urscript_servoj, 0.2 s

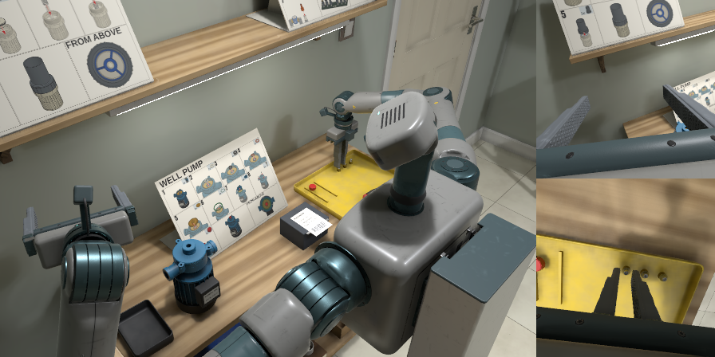R joints 85 58 -105 69 -86 72 9, 644 -563 845, 0 0 -100, 2 -100 0, 20. L joints 14 75 61 129 -82 89 20, 411 479 1396, 92 -26 -28, -28 -96 -3, 128. Torso joints 722. Base. Camera -288 668 1939, 58 -54 -61, -68 -73 -1
servoj([1.4897, 1.0184, -1.8276, 1.2046, -1.4941, 1.2493, 0.1601]) # right
rq_move(215) # right
servoj([0.2456, 1.3064, 1.0640, 2.2483, -1.4263, 1.5547, 0.3407]) # left
rq_move(0) # left
set_torso([0.722])
set_base([0.000, 0.000, 0.0000])

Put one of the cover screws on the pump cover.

servoj([1.4695, 1.0077, -1.8264, 1.1839, -1.4921, 1.2322, 0.1505]) # right
set_base([0.000, 0.000, 0.0002])
